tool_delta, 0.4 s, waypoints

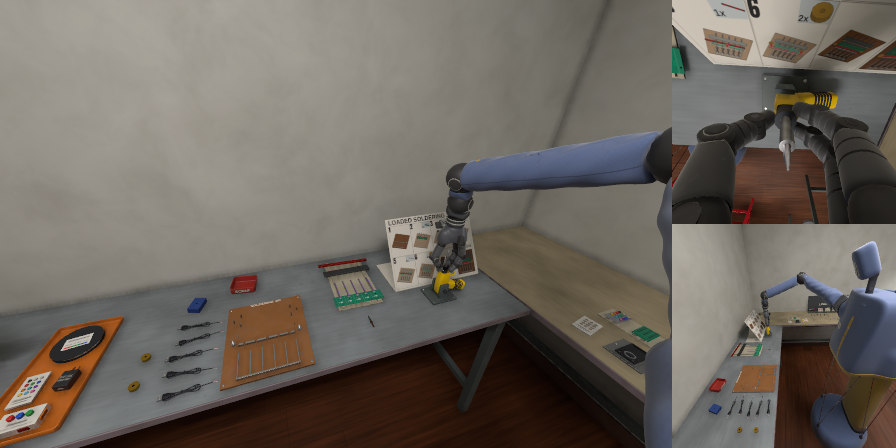R 414 574 765, 1 100 0, 96 -1 27, 19, tips 0 -22 177, 15 20 179, -15 19 179. Base. Head -16 27. Camera 1523, 0 46 89, 100 0 0

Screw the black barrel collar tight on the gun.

R502500500500499549484t500510496i500492497m500493497 B500500500
